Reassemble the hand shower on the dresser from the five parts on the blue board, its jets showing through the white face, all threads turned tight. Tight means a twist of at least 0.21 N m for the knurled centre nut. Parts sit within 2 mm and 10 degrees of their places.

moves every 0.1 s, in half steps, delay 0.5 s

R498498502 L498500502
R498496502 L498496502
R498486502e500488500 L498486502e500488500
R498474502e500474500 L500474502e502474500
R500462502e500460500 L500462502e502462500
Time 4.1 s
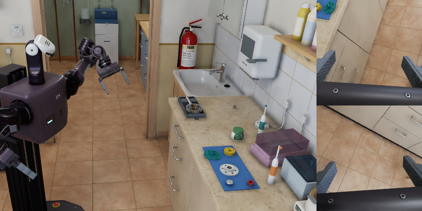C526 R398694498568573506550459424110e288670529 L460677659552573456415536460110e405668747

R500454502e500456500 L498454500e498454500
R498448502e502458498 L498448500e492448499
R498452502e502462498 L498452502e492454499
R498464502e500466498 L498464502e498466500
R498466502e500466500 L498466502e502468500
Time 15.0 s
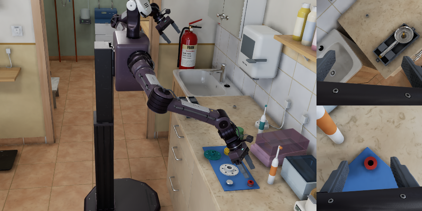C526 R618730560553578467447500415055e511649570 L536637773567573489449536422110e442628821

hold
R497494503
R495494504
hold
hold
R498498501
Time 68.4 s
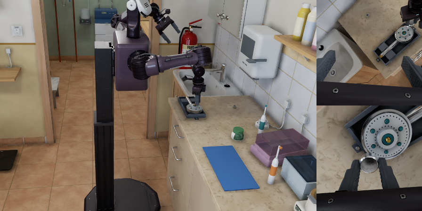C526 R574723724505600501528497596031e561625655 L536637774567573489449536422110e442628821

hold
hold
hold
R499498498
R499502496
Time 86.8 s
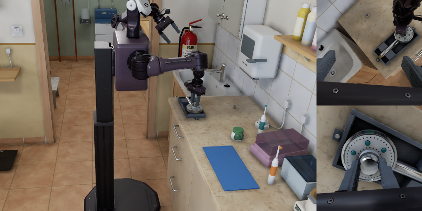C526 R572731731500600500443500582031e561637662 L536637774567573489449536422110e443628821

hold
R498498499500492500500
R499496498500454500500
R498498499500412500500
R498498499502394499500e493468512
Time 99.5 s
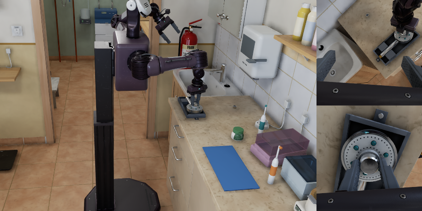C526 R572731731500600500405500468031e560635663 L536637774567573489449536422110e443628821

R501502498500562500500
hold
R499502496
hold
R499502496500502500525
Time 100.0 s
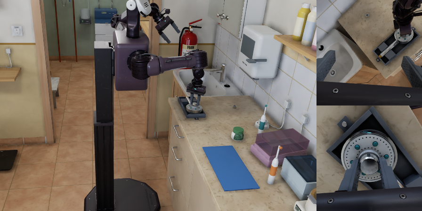C526 R572731731500600500420500560031e560635663 L536637774567573489449536422110e443628821

hold
hold
hold
hold
hold
hold
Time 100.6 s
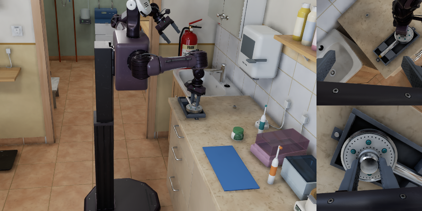C526 R572731731500600500432500573031e560635663 L536637774567573489449536422110e443628821

hold
R497494497501500498500
R499480496505494495500e501482489
R499466496509486489500e504472476
R492460492512480484500e507468457
R486460485516476481500
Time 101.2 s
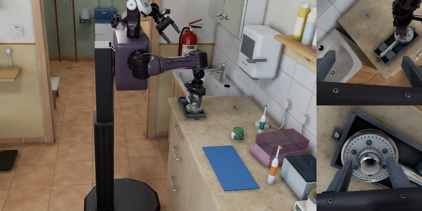C526 R572732731500600500432500574056e560635663 L536637774567573489449536422110e443628821

R482466478515474477500
R479474475514474475500
R477478475514474475500
R477478475513474478500
R474478474513474478500
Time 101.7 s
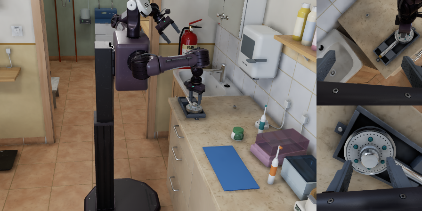C526 R572724730509599508424501565056e562628654 L536637774567573489449536422110e442628821

R476478473513476478500
R480482479511480480500e493486460
R486486485508486485500
R492492492504492493500
R495496497
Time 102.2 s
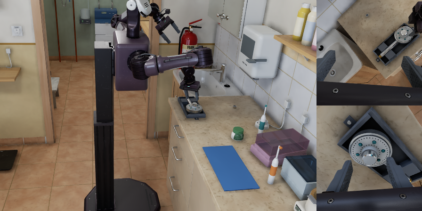C526 R566718724526593525412513545056e562623638 L536637774567573489449536422110e443628821

hold
hold
hold
hold
R498500494
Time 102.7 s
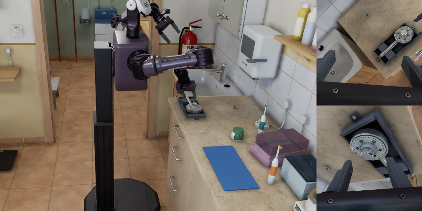C526 R562714720534587537409522534056e561621631 L536637774567573489449536422110e443628821

R498500494
R498500494
hold
hold
hold
hold
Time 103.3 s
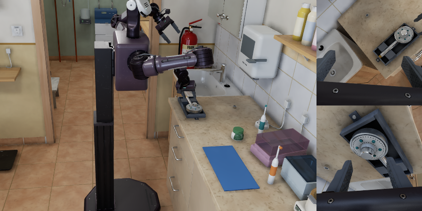C526 R562714720534587537409522534056e561621631 L536637774567573489449536422110e443628821

hold
hold
hold
hold
hold
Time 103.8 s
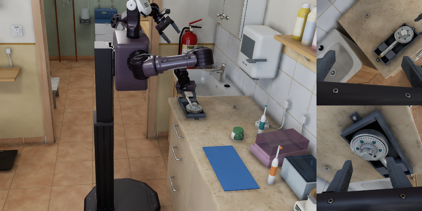C526 R562714719534587537409521534056e561621630 L536637774567573489449536422110e443628821

hold
hold
hold
hold
hold
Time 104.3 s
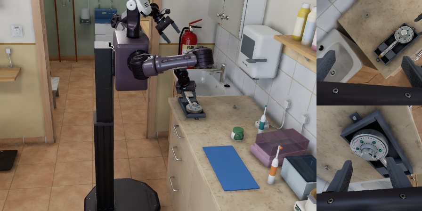C526 R562714719534587537409521534056e561621630 L536637774567573489449536422110e443628821

done
